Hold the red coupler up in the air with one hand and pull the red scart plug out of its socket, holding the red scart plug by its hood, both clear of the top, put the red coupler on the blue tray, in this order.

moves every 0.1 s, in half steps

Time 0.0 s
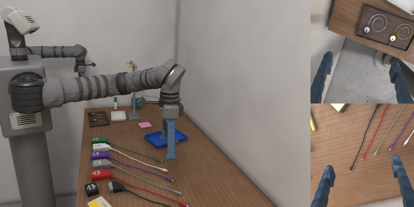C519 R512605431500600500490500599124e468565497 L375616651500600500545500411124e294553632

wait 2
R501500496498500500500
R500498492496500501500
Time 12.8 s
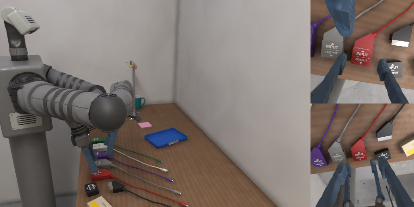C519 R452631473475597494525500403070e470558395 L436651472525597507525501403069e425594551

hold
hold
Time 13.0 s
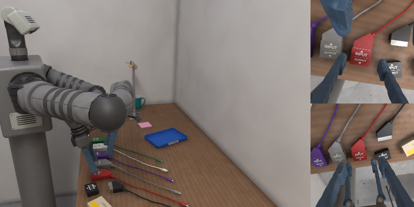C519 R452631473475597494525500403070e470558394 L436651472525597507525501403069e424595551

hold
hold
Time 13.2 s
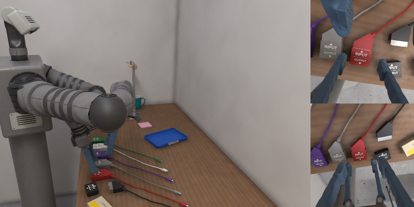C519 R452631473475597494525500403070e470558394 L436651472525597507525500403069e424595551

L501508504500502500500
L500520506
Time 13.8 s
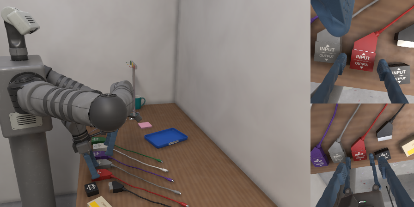C519 R452631473475597494525500403070e470558394 L437660473525597507524500403069e422602552

L500536500
L500524500
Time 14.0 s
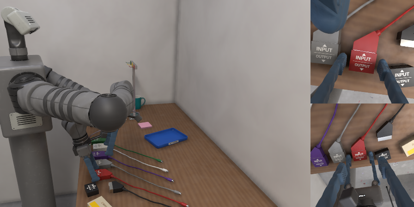C519 R452631473475597494525500403070e470558394 L437663473525597507524501403069e420604552

L500512500
hold
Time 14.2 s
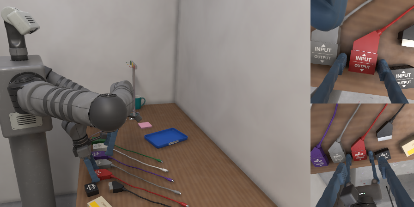C519 R452631473475597494525500403070e470558394 L437664473525597507524500403069e420605552

hold
L500500500500502500470
hold
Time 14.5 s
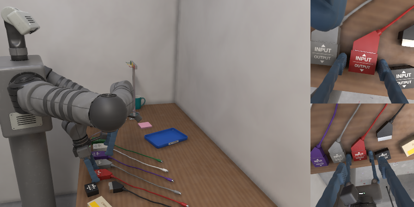C519 R452631473475597494525500403070e470558394 L437664473525597506523500403069e420605552

hold
hold
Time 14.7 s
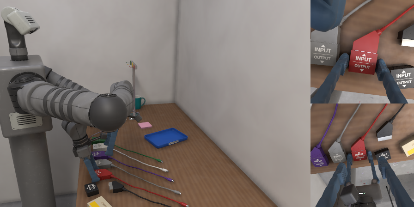C519 R452631473475597494525500403070e470558394 L437664473525597506523500403054e420605552

hold
hold
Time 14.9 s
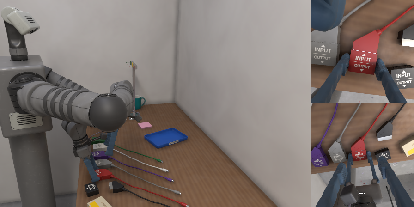C519 R452631473475597494525500403070e470558394 L437664473525597506523500403053e420605552

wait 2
L500492500
L500484500
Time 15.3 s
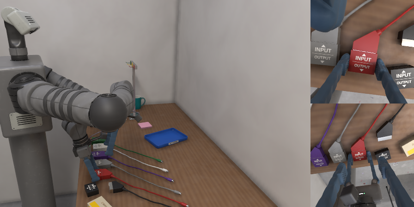C519 R452631473475597494525500403070e470558394 L437664473525597506523500403053e420605552

L500466500
L500452498
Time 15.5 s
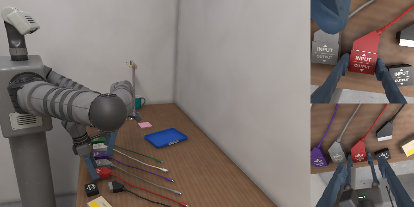C519 R452631473475597494525500403070e470558394 L437661473525597506523500403053e421603552

L503434497e519456497
L503426495
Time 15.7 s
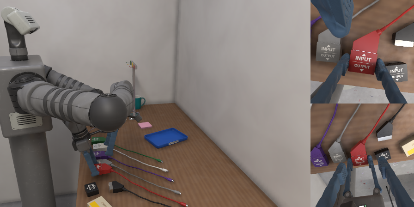C519 R452631473475597494525500403070e470558394 L437655473525597506523500403053e422600552

L506426491
L509434490
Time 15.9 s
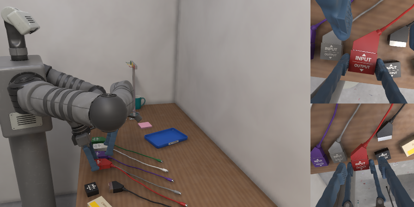C519 R452631473475597494525500403070e470558394 L437649472525597506523500403053e424595551

L509450490
L506466493
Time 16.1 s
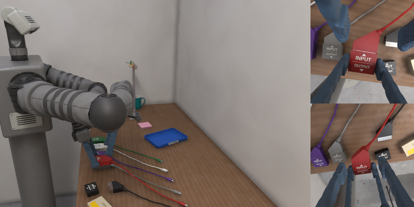C519 R452631473475597494525500403070e470558394 L438644471525597506523500403053e426590550

hold
hold
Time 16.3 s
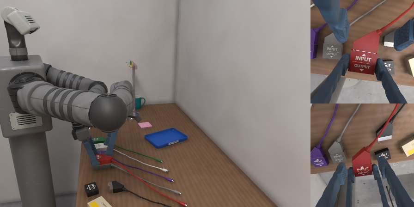C519 R452631473475597494525500403070e470558394 L438643471525597506523500403053e427588550

L500498500
hold
hold
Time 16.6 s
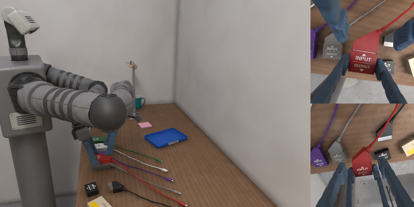C519 R452631473475597494525500403070e470558394 L438643471525597506523500403053e427588550

R499510504500502500500
R499522506500504500500
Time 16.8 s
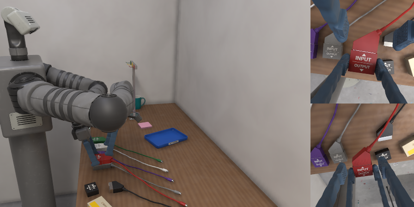C519 R452632474475597494524500403070e470558395 L438643471525597506523500403053e427588550

R495538505
R490546500
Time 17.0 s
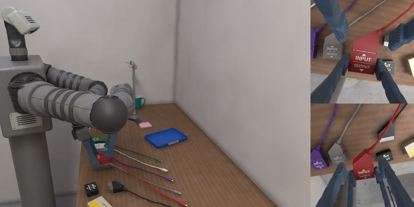C519 R451635474475597494523500403070e471559395 L438643471525597506523500403053e427588550

R488548497
R488542497
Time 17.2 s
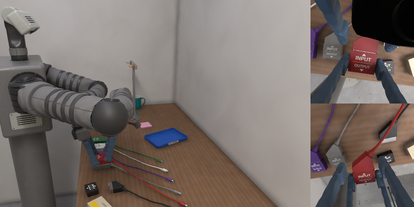C519 R450639474475597494523500403070e471561395 L438643471525597506523500403053e427588550

R492532498
R494520499
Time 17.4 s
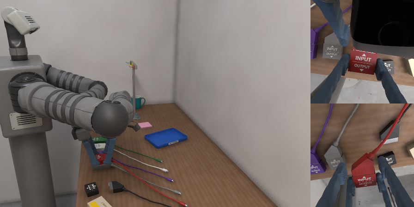C519 R450642473475597494523500403070e471563396 L438643471525597506523500403053e427588550

R496512499
hold
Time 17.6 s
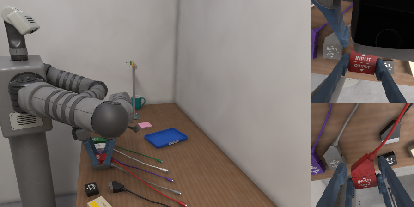C519 R449643473475597494523500403070e471563396 L438643471525597506523500403053e427588550

hold
R500500500500500500465
hold
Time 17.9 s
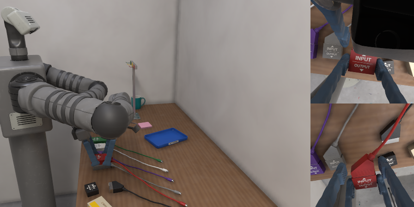C519 R449643473475597494523500403070e471564396 L438643471525597506523500403053e427588550

hold
hold
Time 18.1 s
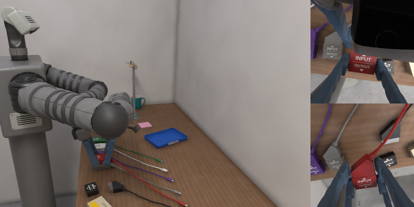C519 R449643473475597494523500403050e471564396 L438643471525597506523500403053e427588550

hold
hold
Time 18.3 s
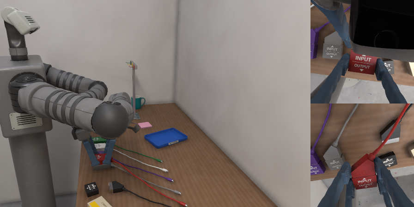C519 R449643473475597494523500403049e471564396 L438643471525597506523500403053e427588550

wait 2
R502498500
R506498501
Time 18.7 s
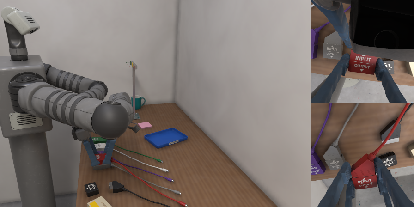C519 R449643473475597494523500403049e471564396 L438643471525597506523500403053e427588550

R510498502
R516500504
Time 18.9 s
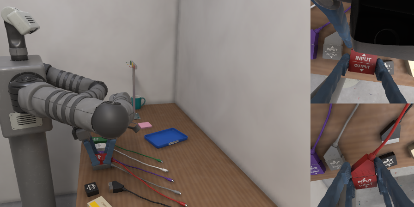C519 R450643474475597494523500403049e471564396 L439643471526596506523500403053e427588550

R521500505
R528500505
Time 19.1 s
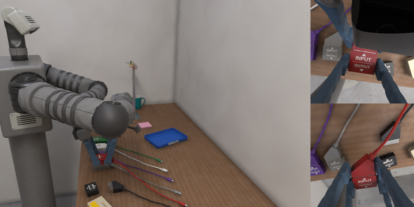C519 R451643474474596494523500403049e471564396 L440643471526596507523500403053e427588550

R535498507e503488505
R541498508
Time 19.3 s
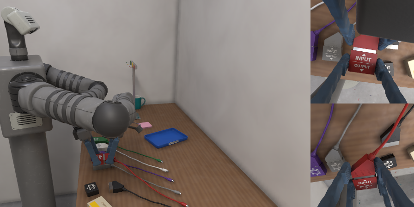C519 R454643474475597494523500403049e471563396 L439643471526596506523500403053e427588550

R543498509
R531500508
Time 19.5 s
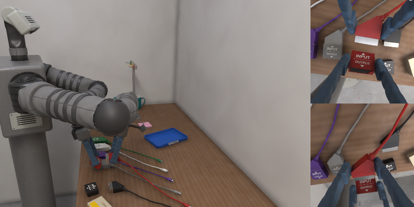C519 R457643475475597494523500403049e472562397 L438643471525597506523500403053e427588550

R523500506
R516500504
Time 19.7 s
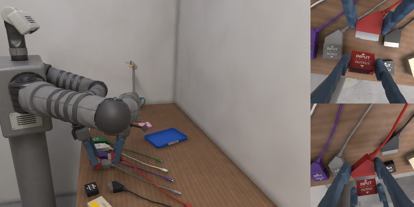C519 R459643476475597494523500403049e472562398 L438643471525597506523500403053e427588550

R508500502
hold
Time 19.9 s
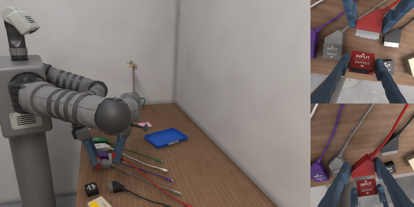C519 R459643476475597494523500403049e472562398 L438643471525597506523500403053e427588550

hold
hold
L498500510e498508510
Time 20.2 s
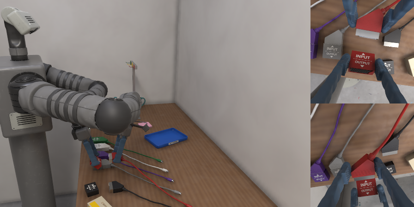C519 R460643476475597494523500403049e472562398 L438643471525597506523500403053e427588550

L497500522
R496506499 L491500543
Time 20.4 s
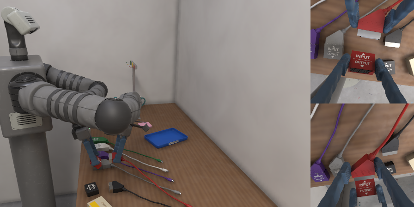C519 R460643476475597494523500403049e472562398 L438643472525597506523500403053e426589551

R492512500 L486500564
R482526499 L480500586e495498585
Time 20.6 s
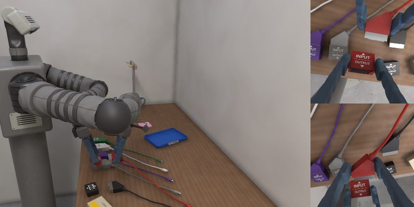C519 R459644476475597494523500403049e472562398 L437643477526596506523500403053e426588556

R473538499 L477500599e488500598
R464550497 L478500597e484502595
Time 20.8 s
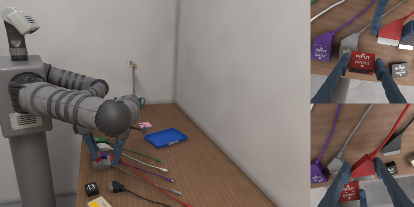C519 R457647476475597494523500403049e473564399 L435643485526596506523499403053e425589564

R459558498 L483500591e482498588
R461560498500498500500 L499500578502498499500
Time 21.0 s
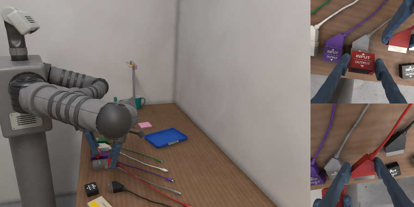C519 R454652475475597494523500403049e473566399 L433643493526596506523500403053e424589573

R469558499 L515500570503498497500
R480550499 L538500563502498492500
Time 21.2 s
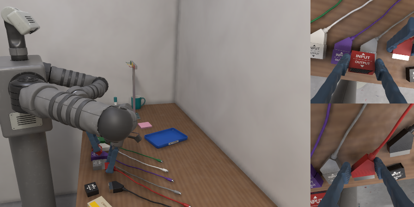C519 R451657475475597493524499403049e473569400 L434643500527596506523500403053e422589579

R490544500 L557500560503500488500e474518555
R496534499 L579500565504500484500e468530554
